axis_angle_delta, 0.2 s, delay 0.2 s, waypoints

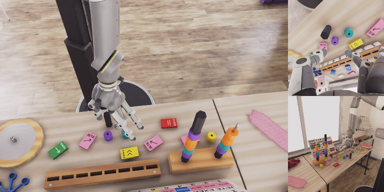R 278 -394 131, -1 -20 -98, 100 -2 -1, 56, tips 0 -40 176, 30 124 157, 0 39 179, -30 124 157. Base. Camera 608 -735 896, -27 53 -80, 89 46 0

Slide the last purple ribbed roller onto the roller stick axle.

position: -0.5 -0.5 -4.0; rotation: -0.11 -0.18 -0.98 2.2; gripper: 5.6; thumb: 0.0 0.1 0.0; index: 0.0 0.0 0.0; middle: 0.0 0.0 0.0; ring: 0.0 0.0 0.0
base: 0.1 0.0 0.0
